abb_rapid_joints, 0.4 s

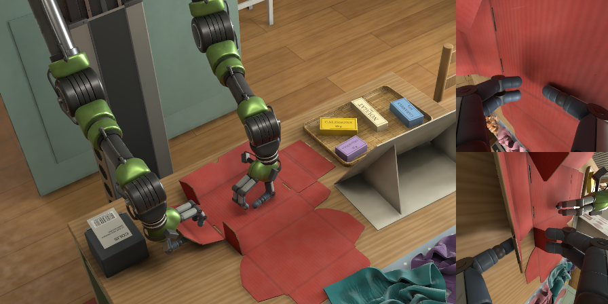R joints 3 24 60 5 -85 -96, 587 -142 74, -3 70 -71, -3 71 70, 38, tips 0 -29 130, 12 27 131, -12 27 131. L joints -13 18 61 -5 -75 -73, 566 34 18, 12 -60 -79, 3 80 -60, 29, tips 0 23 129, 12 -22 130, -12 -22 130. Torso joints 753. Base. Camera 1532 -592 1293, -63 38 -68, 57 82 -7
T_ROB_R: MoveAbsJ [3.0,24.0,60.0,4.5,-85.3,-95.9], vmax, fine, tool0;
T_ROB_R: g_MoveTo 38.4;
T_ROB_R: Set_thumb [0.0,-28.9,130.1];
T_ROB_R: Set_index [11.5,26.6,130.7];
T_ROB_R: Set_middle [-11.5,26.6,130.9];
T_ROB_L: MoveAbsJ [-13.2,18.0,61.5,-4.6,-74.9,-72.8], vmax, fine, tool0;
T_ROB_L: g_MoveTo 28.8;
T_ROB_L: Set_thumb [0.0,23.5,129.3];
T_ROB_L: Set_index [11.5,-22.4,130.2];
T_ROB_L: Set_middle [-11.5,-22.4,130.2];
Set_torso [753.0];
Set_base [0.0,0.0,0.0];

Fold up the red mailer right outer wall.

T_ROB_R: MoveAbsJ [-2.6,16.3,78.3,9.9,-95.2,-89.5], vmax, fine, tool0;
T_ROB_R: g_MoveTo 37.5;
T_ROB_R: Set_thumb [0.0,-27.8,129.8];
T_ROB_R: Set_index [11.5,27.0,130.7];
T_ROB_R: Set_middle [-11.5,27.0,130.8];
T_ROB_L: MoveAbsJ [-12.9,18.3,59.3,-3.6,-72.9,-73.4], vmax, fine, tool0;
T_ROB_L: g_MoveTo 44.6;
T_ROB_L: Set_thumb [0.0,39.0,135.2];
T_ROB_L: Set_index [11.5,-22.9,130.4];
T_ROB_L: Set_middle [-11.5,-22.9,130.4];
Set_base [0.0,0.1,0.0];
